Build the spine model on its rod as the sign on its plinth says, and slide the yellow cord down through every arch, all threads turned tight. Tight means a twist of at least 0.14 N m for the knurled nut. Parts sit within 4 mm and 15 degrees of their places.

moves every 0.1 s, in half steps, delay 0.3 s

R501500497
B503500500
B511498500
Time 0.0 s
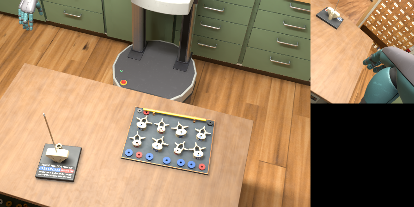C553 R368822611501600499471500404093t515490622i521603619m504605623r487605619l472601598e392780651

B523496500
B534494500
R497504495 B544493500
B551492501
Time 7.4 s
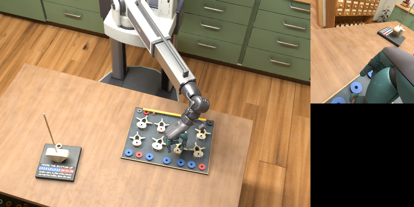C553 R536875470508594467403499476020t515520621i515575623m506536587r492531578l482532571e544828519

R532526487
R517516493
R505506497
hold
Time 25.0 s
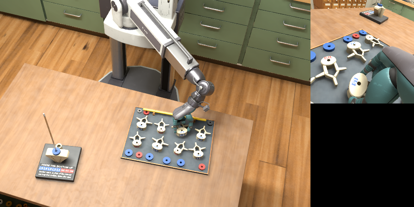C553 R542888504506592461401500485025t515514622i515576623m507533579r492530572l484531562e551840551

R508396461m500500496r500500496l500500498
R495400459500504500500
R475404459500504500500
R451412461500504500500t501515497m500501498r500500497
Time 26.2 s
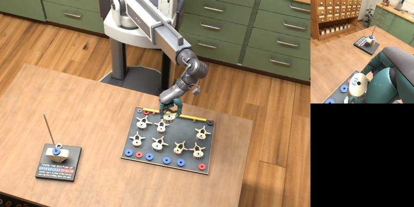C553 R522834487504593462400501492025t515514622i515576623m507533570r492528564l483531556e536794533

R399456484500508500500
R397458485501508502500
R397458485501506502500
R395458486500506500500
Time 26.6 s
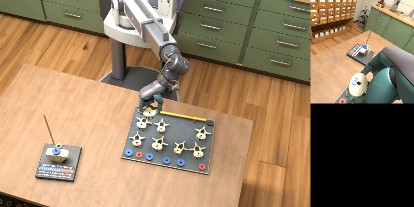C553 R501824483502593463400501496025t515514622i515576623m507533570r492528564l483531556e520785529

R395460486498506501500
R394462484499506503500
R394464484501506502500t500514497
R394464484500506500500
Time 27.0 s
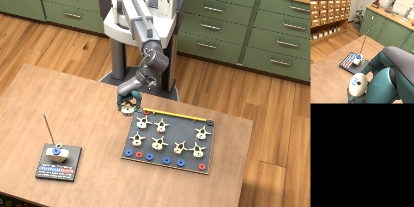C553 R480815480501593464400501501025t515514622i515576623m507533570r492528564l483531556e502777525

R394466484500506500500
R393468482501506502500
R392470480501506502500
R391474481
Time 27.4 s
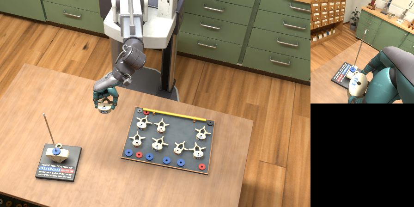C553 R458807477499593464400501505025t515515622i515576623m507533570r492528564l483531556e485771521

R390478480500504500500
R391482479
R393486478
R404494481
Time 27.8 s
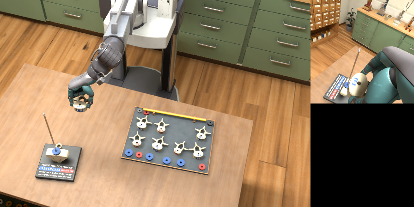C553 R436801474497593465400500508025t515515622i515576623m507533570r492528564l483531556e466765516

R421500483
R441502485
R460502490
R481502495
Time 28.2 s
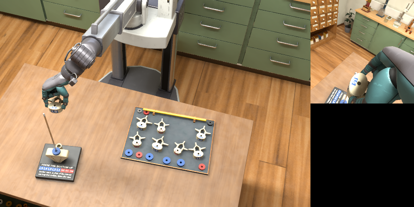C553 R414798470497594465400501509025t515515622i515576623m507533570r492528564l483531556e448762511

hold
R497500499
hold
hold
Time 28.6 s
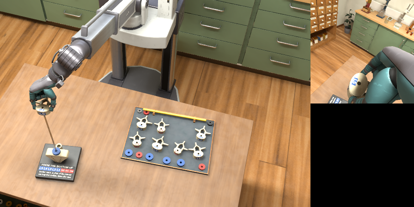C553 R405799468497593465400500509025t515515622i515576623m507533570r492528564l483531556e440762509

hold
R498506501499502503500
R497512502498502504500
R498514501
R497510499
R497510499
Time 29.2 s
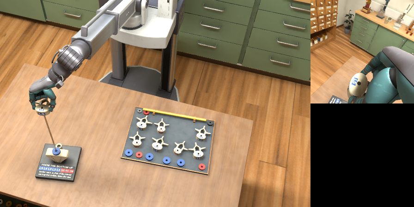C553 R405799468496593464400500510025t515515622i514576623m507533570r492528564l483531556e440763509

R497512499
R498514501
R498516501
R498528501
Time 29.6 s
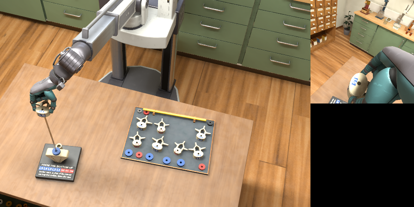C553 R405802468495593463401499510025t515515622i514576623m507533570r492528564l483531556e440766509

R497542499
R499562498
R499578498
R498598501
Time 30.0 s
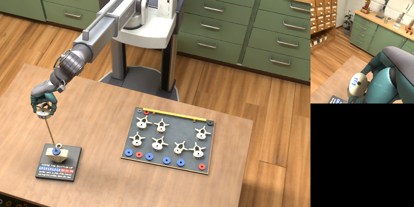C553 R405806468495593463401499510025t515515622i515576623m507533570r492528564l483531556e440769510

R498610501
R498616501
R499616498
R499616498
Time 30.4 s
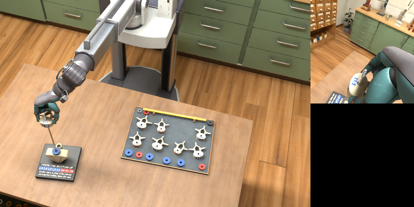C553 R405822468495593463401499510025t515515622i515576623m507533570r492528564l483531556e441783510

R498612501
R498602501
R498592501
R500574500
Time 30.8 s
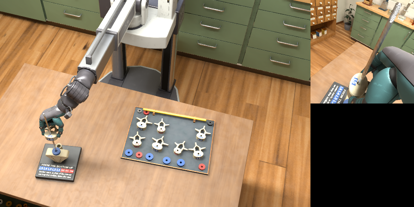C553 R405847467495593463401499510025t515515622i514576623m507533570r492528564l483531556e441805510

R500556500
R497534499
R498518501
hold
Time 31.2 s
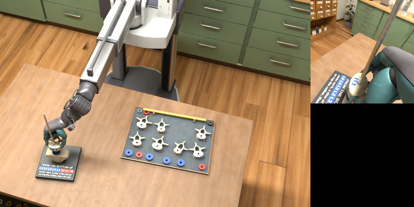C553 R405866468495593463401498511025t515515622i514576623m507533570r492528564l483531556e441822511

hold
hold
R497502499t500514498
Rt500510499i502491500m500500501
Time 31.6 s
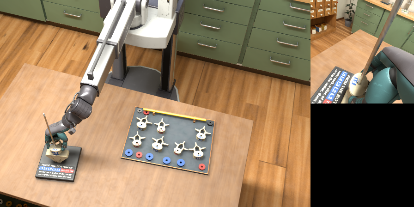C553 R405871468495593463401499511025t515515622i514576623m507533570r492528564l483531556e441826511

Rt500499501i501505500m500500504r500501501l500500502
Rt500487502i501519498m500501507r499501506l501500505
Rt500480501i500525496m500503511l500500505
Rt500478499i500522495r499502510l500501511
Rm499503508l499501507
Ri500504499m499502506r500502507
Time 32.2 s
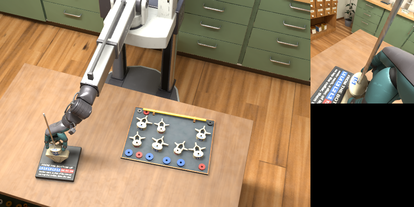C553 R405871468495593463401499511036t515509624i515587623m507533575r492529567l483531559e441826511

Rr500501503l500501502
R500498500t500501500i500498501m500500503l500501504
R500488504t500505500i500495502r500500501
R502476515t500508500i500493502
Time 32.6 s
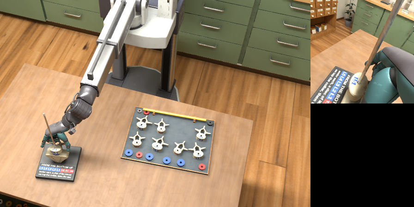C553 R405871468495593463401499511064t515491622i515603619m506536585r491531577l482531567e441826511

R503472537t500511500i500491503
R513478555t500510499i500491501
R546494552500498500500t500511492i500491497
R581510537500496500500t500511487i500491491
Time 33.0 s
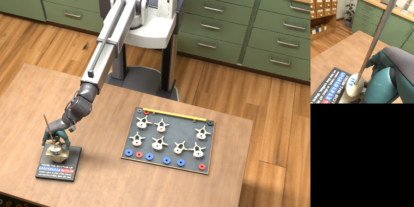C553 R405868470495593463401499510055t515497622i515598620m506536587r491531578l482532570e441824512

R601520521503490501500t500509487i500491487
R606524509504484500500i501490487
R605524503503480498500t501506495i501496493
R605524498503476498500t501504498i501497497
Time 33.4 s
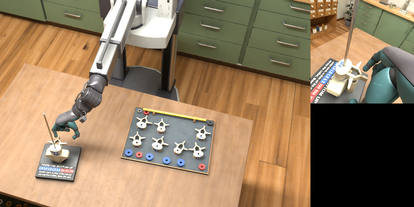C553 R417867479495593463400498508035t515511613i515586616m506536587r491531578l482532570e449822523

R605524495503474498500t500504499i500499500m500500499r500500498
R605528495503474498500t500501499i500500498m500501500r500500499
R604530496503474498500t500501500i499500500m500500499
R601532496502474499500t500503499i500497499m500499498r500499498l501500499
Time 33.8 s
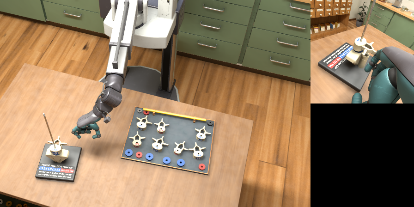C553 R440872480501594465400498493026t516517607i516579607m506536587r491531578l482532570e466826527

R602536497501476497500t500501500i500499500m500499500r500499500l500500501
R598542498502480496500t500501500l500500501
R582542499503488498500t500499500i500501499m500501502
R564540500502494499500m500501501
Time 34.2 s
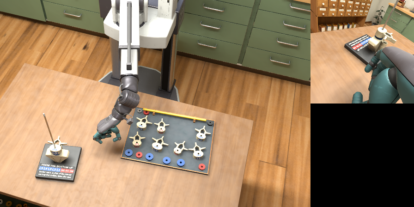C553 R462879479507594468403498475023t516519606i516577606m506536585r491531578l482532569e481831530

R543534503499496498500
R527526503
R513514502
hold
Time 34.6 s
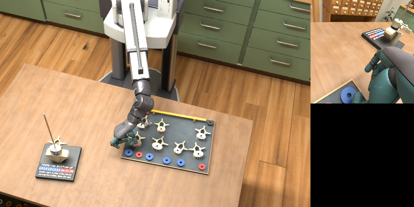C553 R479888479510595470405499467023t516519606i516578605m506536587r491531578l482532570e494838531

R497500499
hold
hold
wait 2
R496500500
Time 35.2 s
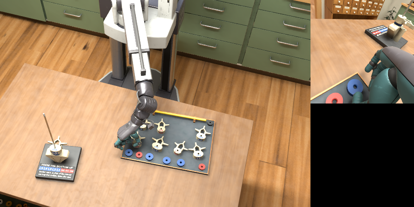C553 R482890479511594469406500467024t516519606i516578605m506536587r491531578l482532570e497841532

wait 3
R499510494r500500499
R500520488t500503499i500497499m500499499r500500498l501500499
R500530488t500501499i500499500m500499500r500501500l501501500
R501536490t500501500i500498500m500500499
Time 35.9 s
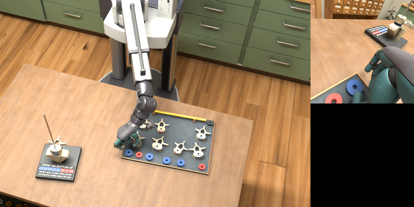C553 R482890479511594469406500467024t516519606i516578605m506536587r491531578l482532570e497841532

R500530496t501504499i501496499m500500498r500500498l501500499
R499518498t501500500i500499500m500501500r500500499l500500501
hold
Rt500498500r500500501
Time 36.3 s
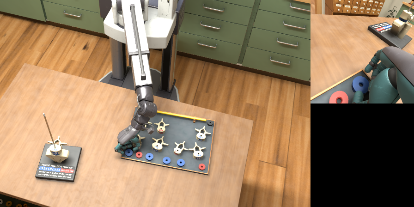C553 R482897477511595469406500467021t516520606i516577605m506536586r491532578l482533570e497846529

Rm500500501
hold
Rt500501499i500499500
Rt500504499i500495501
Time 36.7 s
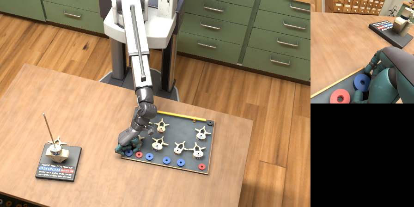C553 R482898477511594469406500467021t517520605i517576605m506536586r491532578l482532570e497847529

Rt500505499
Ri501495500
Rt501503499i501495499
Ri501494499
Rt500498500i500499500r500500499
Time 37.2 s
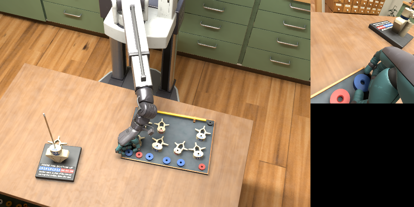C553 R482898477511594469406500467016t517523604i517572606m506536587r492532579l482532570e497847529

Rt499501500i500498499m500499498r500499497l501500499
Rt499503499i500497498m500498496r500499496l501499496
R499490498t500505499i501495498m500498496r500499496l502499496
R498476497m500498496r500499496l502499496
